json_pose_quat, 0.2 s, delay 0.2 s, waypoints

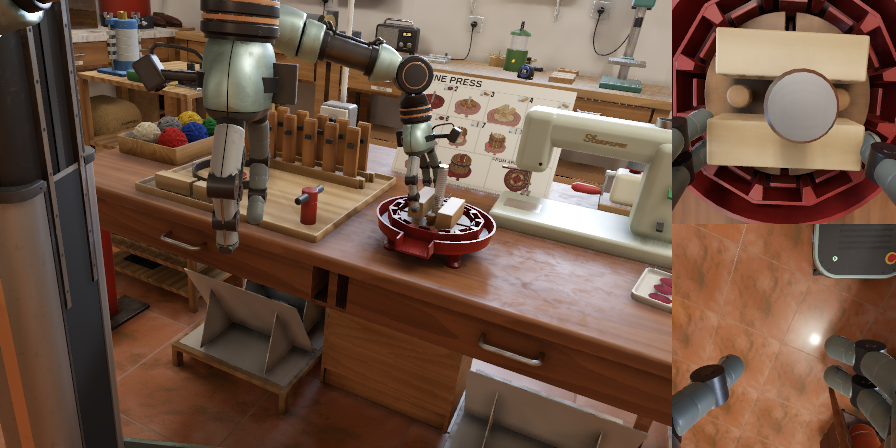R 246 -271 278, 0 -9 -100, -5 99 -9, 54, tips 0 -36 145, 12 35 146, -12 35 146. L 485 323 100, 23 -10 -97, -39 -92 0, 94, tips 0 57 146, 12 -55 147, -12 -54 147. Base. Camera 345 -690 470, -3 91 -41, 99 6 8
{"right": {"position": [0.246, -0.271, 0.278], "rotation": [0.001, 0.025, -0.999, 0.046], "gripper": 0.054, "thumb": [0.000, -0.036, 0.145], "index": [0.012, 0.035, 0.146], "middle": [-0.012, 0.035, 0.146]}, "left": {"position": [0.485, 0.323, 0.100], "rotation": [0.025, 0.973, -0.196, 0.122], "gripper": 0.094, "thumb": [0.000, 0.057, 0.146], "index": [0.012, -0.055, 0.147], "middle": [-0.012, -0.054, 0.147]}, "base": [0.000, 0.000, 0.000]}

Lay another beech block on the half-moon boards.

{"right": {"position": [0.245, -0.270, 0.279], "rotation": [0.000, 0.022, -0.999, 0.043], "gripper": 0.055, "thumb": [0.000, -0.037, 0.145]}, "left": {"position": [0.485, 0.322, 0.090], "rotation": [0.026, 0.973, -0.196, 0.118], "gripper": 0.080, "thumb": [0.000, 0.032, 0.145], "index": [0.012, -0.034, 0.147], "middle": [-0.012, -0.034, 0.147]}}
